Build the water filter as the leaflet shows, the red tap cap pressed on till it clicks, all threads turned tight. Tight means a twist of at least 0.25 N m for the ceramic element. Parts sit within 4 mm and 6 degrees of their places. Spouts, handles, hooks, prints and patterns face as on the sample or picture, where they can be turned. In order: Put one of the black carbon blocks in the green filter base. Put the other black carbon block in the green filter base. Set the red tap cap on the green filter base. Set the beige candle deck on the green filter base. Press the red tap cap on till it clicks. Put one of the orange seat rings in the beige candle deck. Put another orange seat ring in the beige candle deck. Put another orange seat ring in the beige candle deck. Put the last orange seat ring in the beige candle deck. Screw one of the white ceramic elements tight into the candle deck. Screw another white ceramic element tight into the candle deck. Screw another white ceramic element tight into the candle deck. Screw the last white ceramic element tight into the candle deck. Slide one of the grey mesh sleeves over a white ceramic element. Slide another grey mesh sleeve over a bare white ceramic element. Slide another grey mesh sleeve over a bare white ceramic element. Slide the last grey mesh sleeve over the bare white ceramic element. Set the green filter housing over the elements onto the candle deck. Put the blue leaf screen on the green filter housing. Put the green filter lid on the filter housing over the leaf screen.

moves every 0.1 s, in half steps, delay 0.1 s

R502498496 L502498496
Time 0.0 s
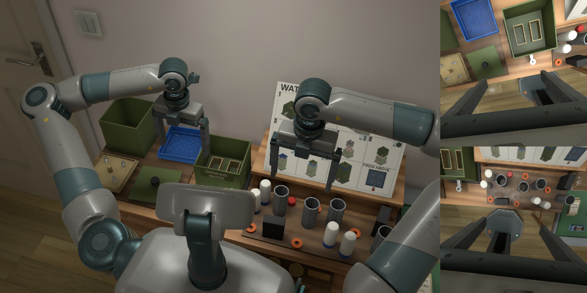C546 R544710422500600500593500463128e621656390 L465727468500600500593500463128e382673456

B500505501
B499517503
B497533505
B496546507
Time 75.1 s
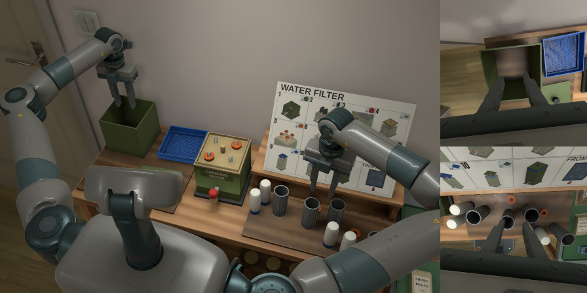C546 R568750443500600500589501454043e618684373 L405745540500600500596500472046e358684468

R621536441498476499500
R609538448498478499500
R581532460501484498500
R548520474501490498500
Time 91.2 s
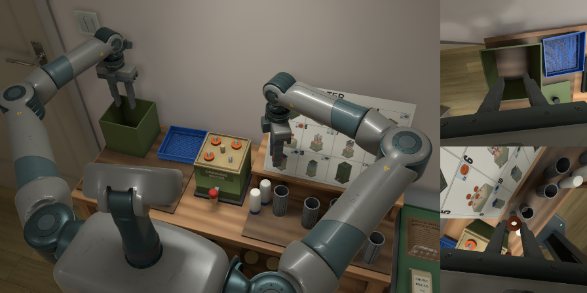C546 R530738468500600500503500400033e592671409 L405745540500600500596500472046e358683468

R360490542502636501500
R366512540502632501500
R391538531502608501500
R423556524503578499500
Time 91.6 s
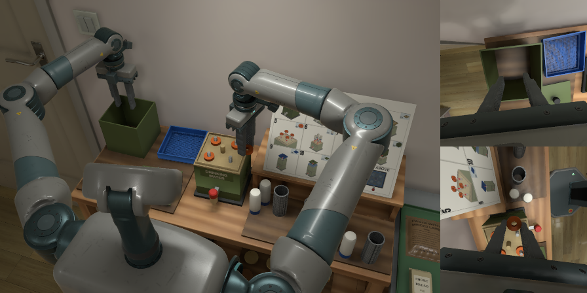C546 R508735475500600500435500424033e574665421 L405746540500600500596500472046e358683468

R459550512502546501500
R482528504502522501500
hold
hold
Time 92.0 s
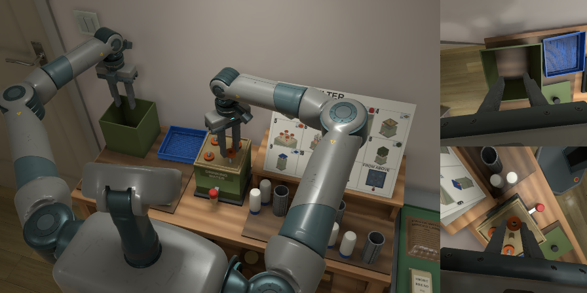C546 R498743478501600500413500450033e565667426 L405746540500600500596500472046e358683468

hold
hold
R501502498
R501506498
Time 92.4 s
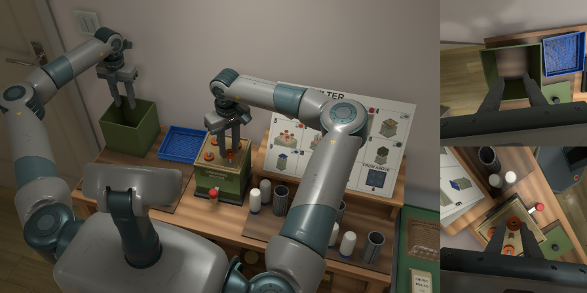C546 R498743478500600500413500451033e565667426 L405745540500600500596500472046e358683468

R499512497
R500516496
R500522496
R502528496
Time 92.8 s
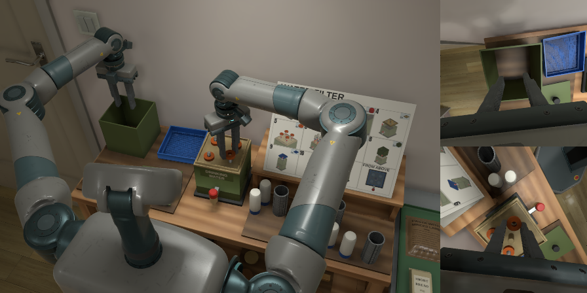C546 R497745478500600500413500451033e565668427 L405745540500600500596500472046e358683468

R501532498
R502534496
R502524496
hold
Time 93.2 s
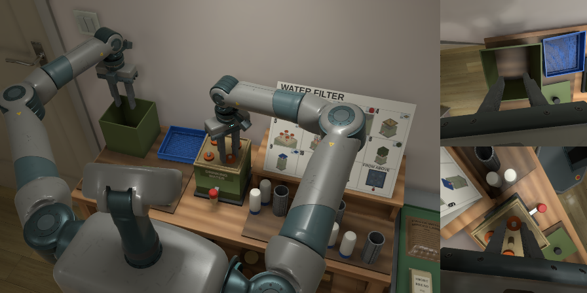C546 R498750478500600500413500451033e565671427 L405745540500600500596500472046e358683468

hold
hold
hold
R501504498500500500510
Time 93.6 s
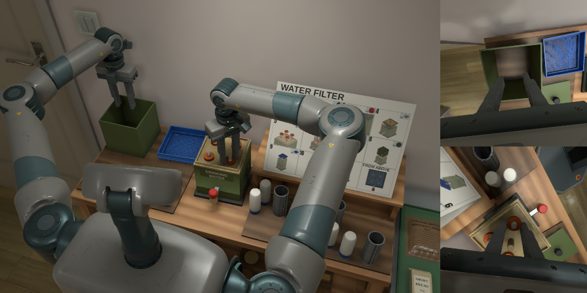C546 R498751478500600500413500451033e565672427 L405745540501600500596500472046e358683468

R501502498500500500504
R503490495500492500500
R508468490500478500500
R517450482500452500500
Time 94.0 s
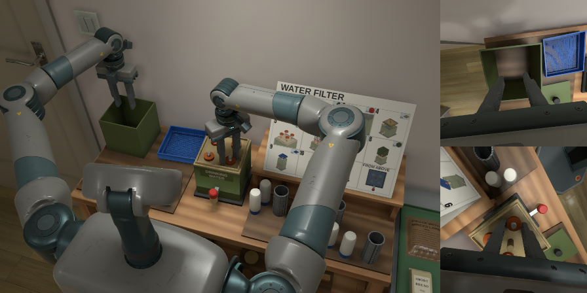C546 R498751478500600500414500449037e565672428 L405746540500600500596500472046e358683468

R525444471502420501500
R534452459500394500503e540490477
R540464456499380502500e547496473
R540476456500374500500
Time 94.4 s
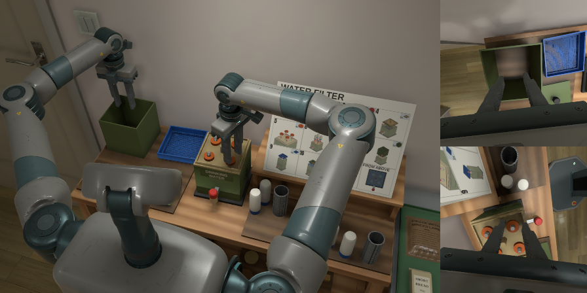C546 R501743474500600500443500418040e570670425 L405745540501600500596500472046e358683468

R540488456499372502500
R540498456500370500500
R541506454498370499500
R541514454498372499504
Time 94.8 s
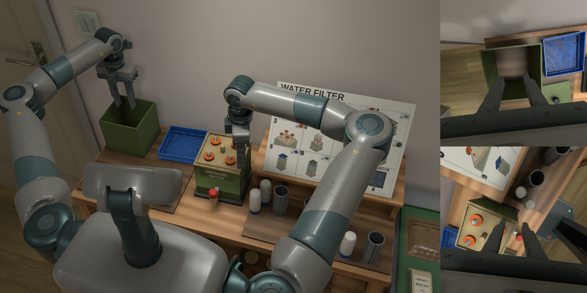C546 R508741467500600500509501400040e578670420 L405745540501600500596500472046e358683468

R541522454498372499500e543532476
R540536456500372500500e540538477
R539556455500372500500e544548474
R533570461500390500500e537554479
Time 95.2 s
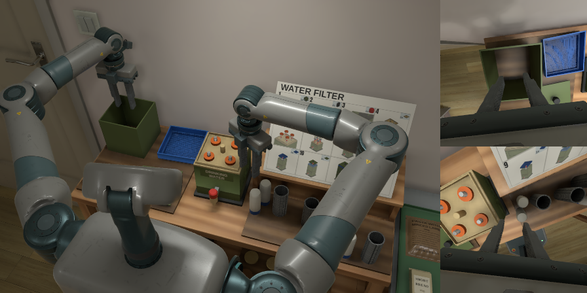C546 R514746461500600500571500430044e585675416 L405745540501600500596499472046e358683468

R525580471500418500500
R515568481498450499500
R509544489498474499500
hold
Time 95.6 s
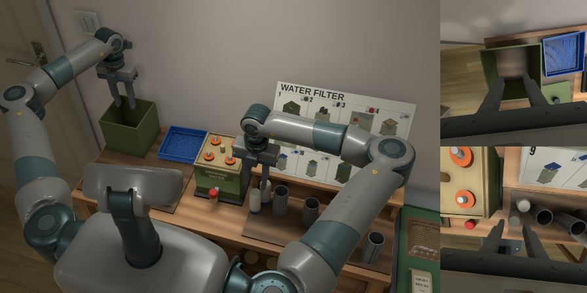C546 R518757457500600500594500467044e590684413 L405745540500600500596500472046e358683468

hold
hold
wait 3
R502500496
hold
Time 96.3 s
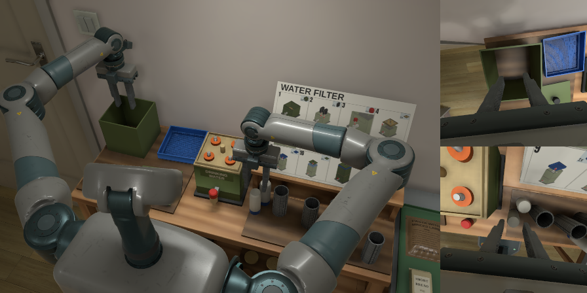C546 R518759456501600500595499470044e590685413 L405745540500600500596500472046e358683468

hold
R502514496502500501500 Le511512506
R502532496
R502554496501500503500
R501564498
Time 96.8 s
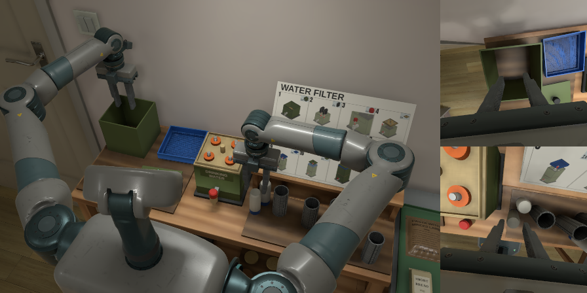C546 R518762456500600500595500470044e591687413 L405746540500600500596500472046e358684468

R502562496
R500552496
R500530496
hold
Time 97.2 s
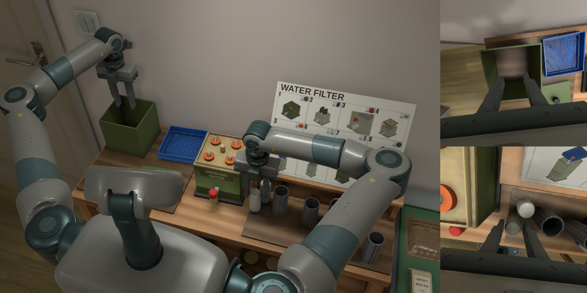C546 R518771456499600500595500470044e591693413 L405745540500600500596500472046e358684468

R501504498
R501500498500500500460
R501500498500500500460
R502498496500500500464
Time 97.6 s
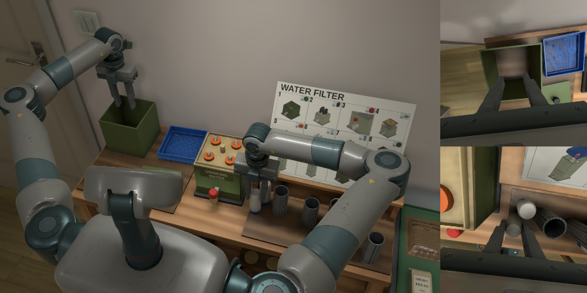C546 R518772456499600500595501470035e591695413 L405745540500600500596500472046e358684468

hold
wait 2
R501470498
R501440498
R500402500
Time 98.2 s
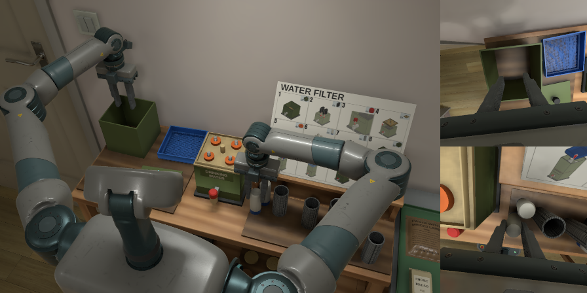C546 R518771456499600500595501470034e591694413 L405745540500600500596500472046e358684468

R498380499
R496368503500498500500e492422498
R492362507500494500500e483418502
R485364519500488500500e473418508
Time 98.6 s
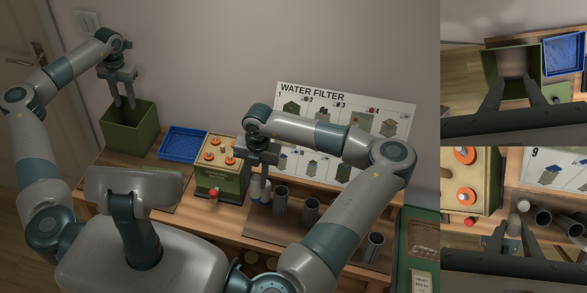C546 R518753457499600500596501470034e591685412 L405745540500600500596500472046e358684468

R476368530500482500500e461428517
R464378544500474500500
R455390557500466500500
R445408570500458500500
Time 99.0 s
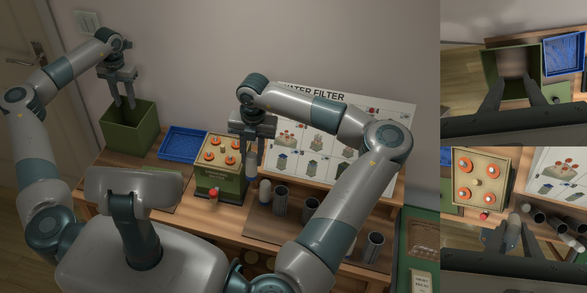C546 R514732462499600500598501481034e586672414 L405745540500600500596500472046e358684468

R440428576501456498500
R437450582503454499500
R436468583503452499500
R436482583503452499500
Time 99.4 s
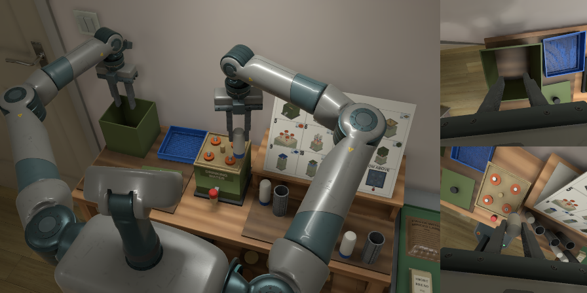C546 R504721475500600499600500505034e572667422 L405746540500600500596500472046e358684468

R436494583502452501500
R436506583502452501500
R437518582502454501500
R443530574503458499500
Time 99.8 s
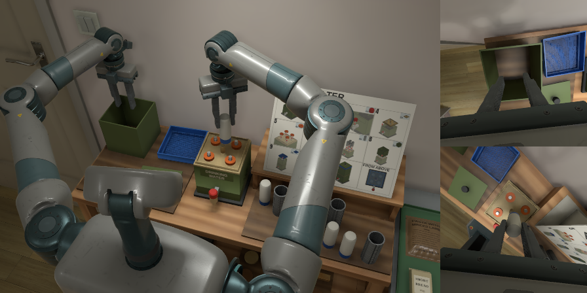C546 R494720489499600499595501531034e557668430 L405745540500600500596500472046e358684468

R453536561503464499500
R470528538
R485516519
hold
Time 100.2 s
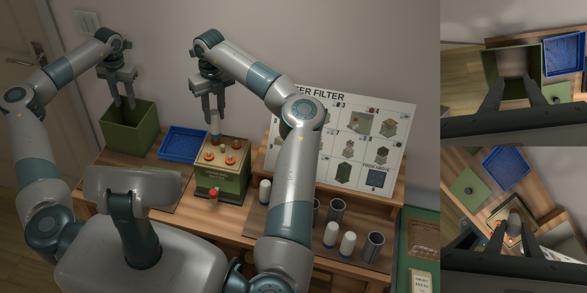C546 R486725498500600499588500548034e543671435 L405746540500600500596500472046e358684468

R501500498502498501500
hold
R502498496
hold
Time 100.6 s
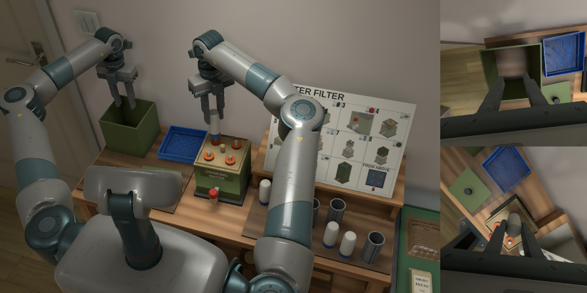C546 R486726499500600500587500549034e542672435 L405745540500600500596500472046e358684468

R502504496
R503508495
R503514495
R502516496
R502520496
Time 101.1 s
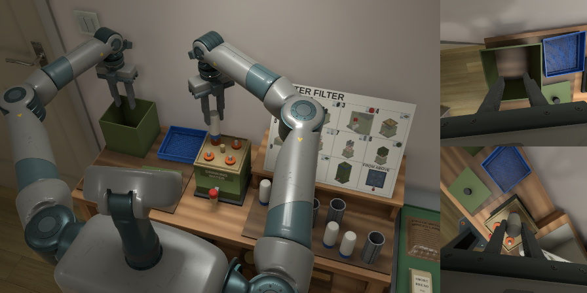C546 R486727499500600500587500549034e543673435 L405745540500600500596500472046e358684468

R502522496
R502518496
hold
hold
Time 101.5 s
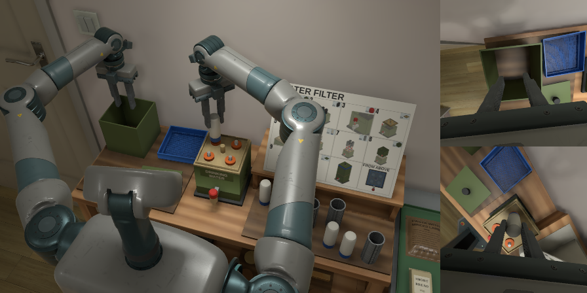C546 R486730499500600500587501549034e543674435 L405745540500600500596500472046e358684468

hold
hold
R502506496500544500504
R502506496500588500500
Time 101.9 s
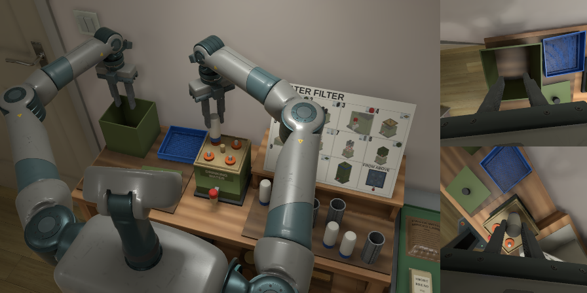C546 R486730499500600500588500548034e543674435 L405745540500600500596500472046e358684468

R502506496500624500500
R502506496500638500500e493490501
R502506496500644500500
R502504496500646500500
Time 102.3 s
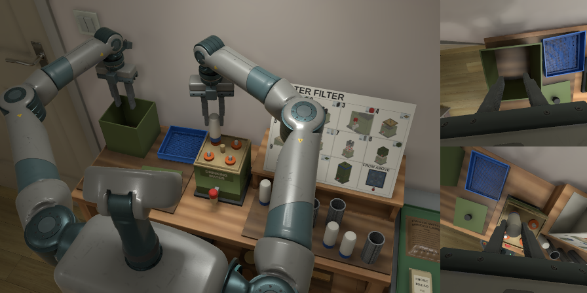C546 R486730499499600500599501487035e543673435 L405745540500600500596500472046e358684468

R502504496500648500500
R502504496500648500500
R502504496498646499500
R502504496498646499500
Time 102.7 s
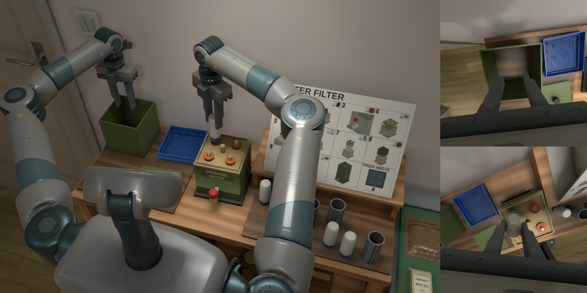C546 R486730499499600500560501420035e543671435 L405745540500600500596500472046e358684468

R502504496498646499500
R502502496498648499500
R502502496498648499500
R502502496498648499500
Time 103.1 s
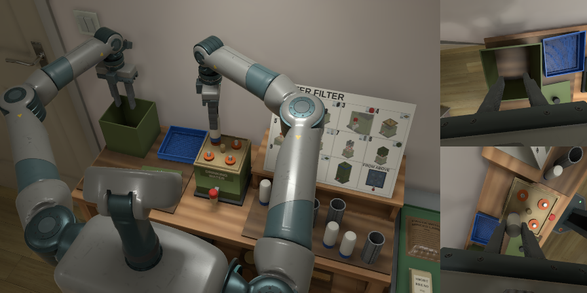C546 R486730499500600500486500401035e543669434 L405745540500600500596500472046e358684468

R503502495500646500500e489482499
R503502495500646500500
R503502495500646500500
R502502496498646499500
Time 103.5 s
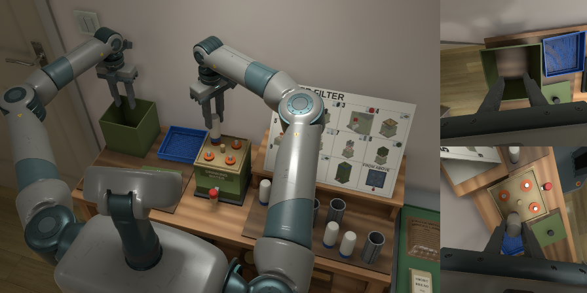C546 R486730499500600501419500441035e542665433 L405745540500600500596500472046e358684468

R502502496498646499500
R502502496500646500500
R502502496500648500500
R502502496500648500500
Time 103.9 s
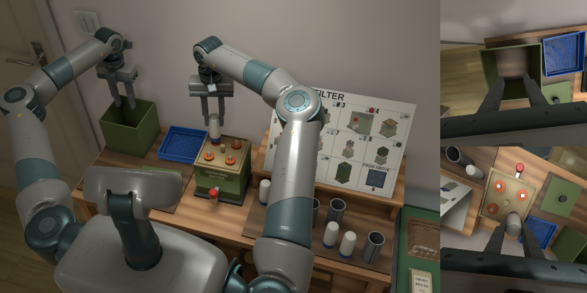C546 R486730499500600500401500516035e541662433 L405745540500600500596500472046e358684468

R502502496500646500500
R502502496500646500500
R502502496500646500500e481480497
R502502496500646500500
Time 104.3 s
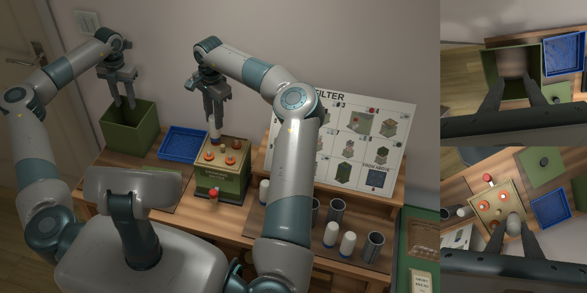C546 R486730499500600500442500582035e540659432 L405745540500600500596500472046e358684468

R500502496500646500500
R500502496500644500500
R502502496500626500500
R502502496500602500500
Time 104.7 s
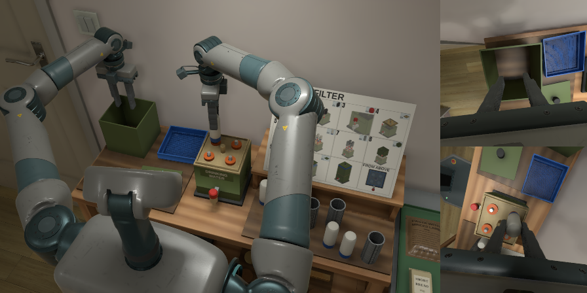C546 R486730499500600500517500599035e538655431 L405745540500600500596500472046e358684468

R502502496500566500500
hold
hold
hold
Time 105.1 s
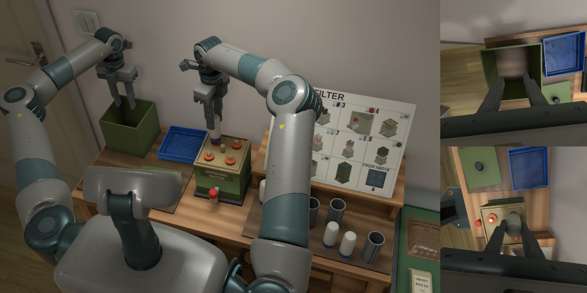C546 R486731499500600500551500586035e536652430 L405745540500600500596500472046e358684468

hold
hold
R502502496500490500510
R502502496500476500508
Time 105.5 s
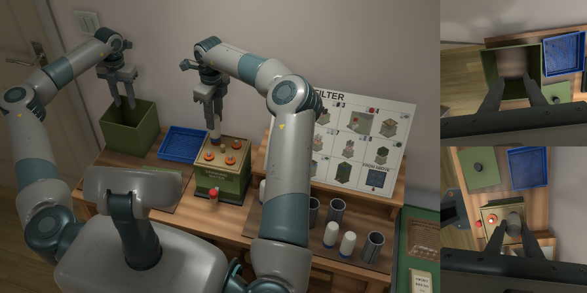C546 R486731499500600500552500586038e536652430 L405745540500600500596500472046e358684468

R502500496500438500500
R500498496500402500500
R500496496500376500500
R502496496500362500500
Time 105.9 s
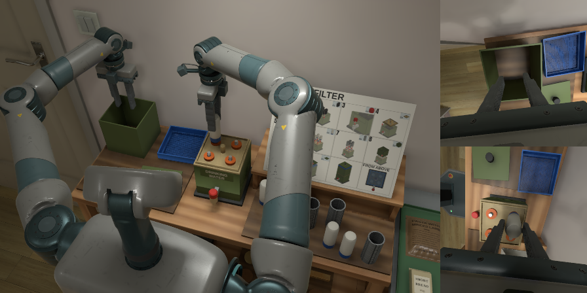C546 R486731499500600499519500598043e537654430 L405745540500600500596500472046e358684468

R501496498502358501500
R502498496500356500500
R502496496499356502500
R502498496500356500500
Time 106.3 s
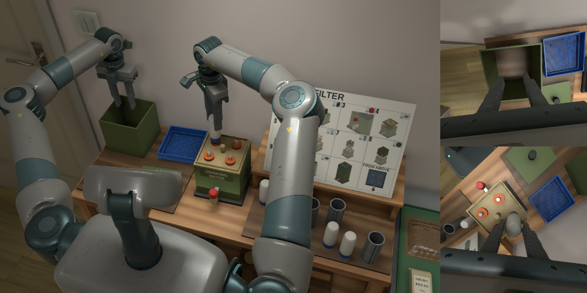C546 R486731499500600500446500584043e539658432 L405745540500600500596500472046e358684468

R502496496500356500500
R502498496500356500500
R502498496499356502500
R502498496499356502500e499522506
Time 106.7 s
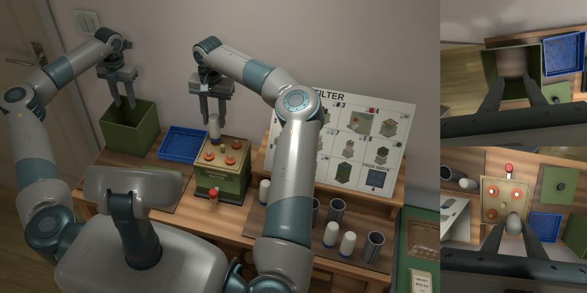C546 R486731499501600500402501521043e541662433 L405745540500600500596500472046e358684468

R502498496499356502500
R502498496502356501500
R500496496502356501500
R500498496502356501500
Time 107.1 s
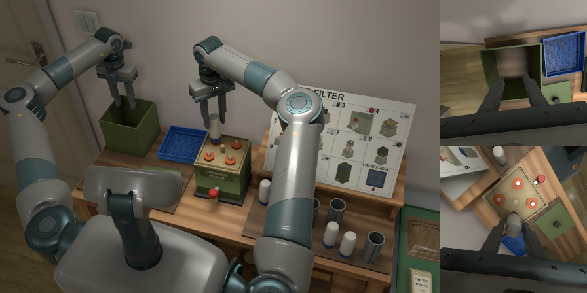C546 R486731499500600500416500445043e542665433 L405745540500600500596500472046e358684468

R500498496500356500500
R501500498500356500500
R501498498500356500500
R502498496500356500500
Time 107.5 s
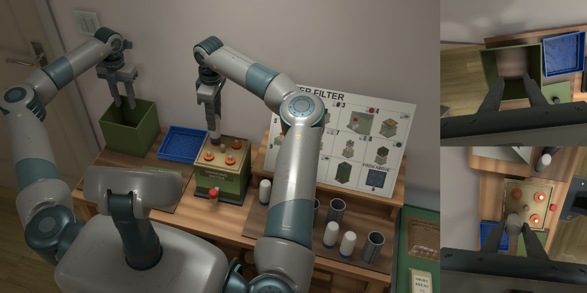C546 R486730499500600500480500402043e543668434 L405745540500600500596500472046e358684468

R500498496500356500500
R500498496500356500500
R502498496500356500500
R502498496500356500500
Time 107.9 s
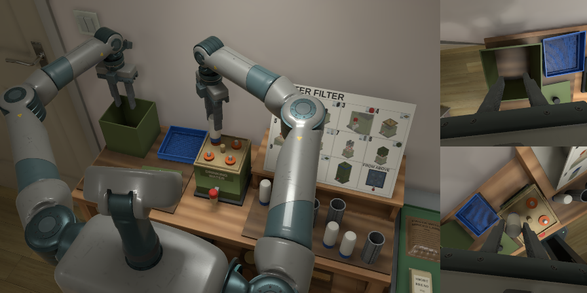C546 R486730499500600500555500416043e543671435 L405745540500600500596500472046e358684468

R502498496500356500500
R502498496500356500500
R500498496500356500500
R500498496500364500490
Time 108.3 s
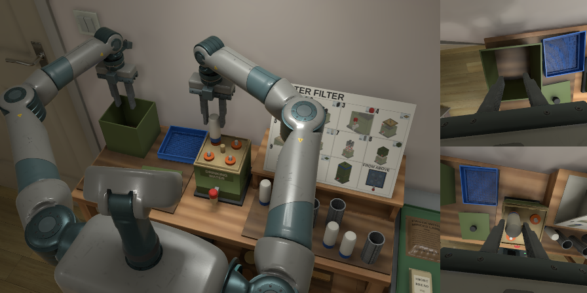C546 R486730499500600500598500480043e543673435 L405745540500600500596500472046e358684468

R500498496500404500500
R502498496500460500500
R502500496500532500500
R502500496500590500500e490490501
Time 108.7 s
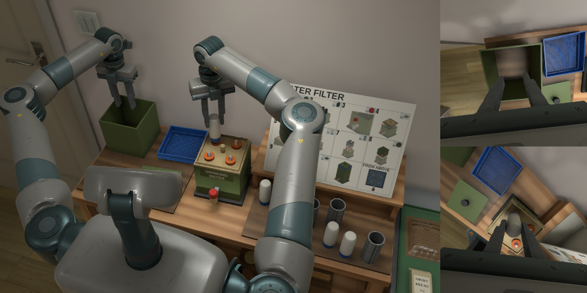C546 R486730499500600500596500527035e543674435 L405745540500600500596500472046e358684468

R502500496500628500500
R502500496500644500500
R502500496500650500500
R502502496500652500500
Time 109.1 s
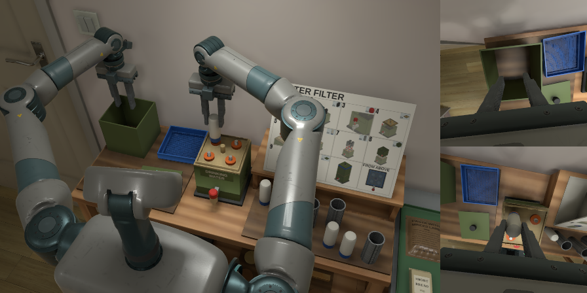C546 R486730499500600500593501463035e543672435 L405745540500600500596500472046e358684468

R502502496500652500500
R502502496500652500500
R502502496500652500500
R502502496498652499500
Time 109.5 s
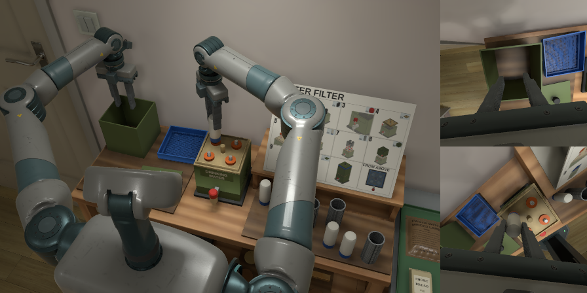C546 R486731499500600500535501406035e543670434 L405745540500600500596500472046e358684468

R502502496498652499500
R502504496500654500500
R502504496500654500500
R502502496500652500500e487484499
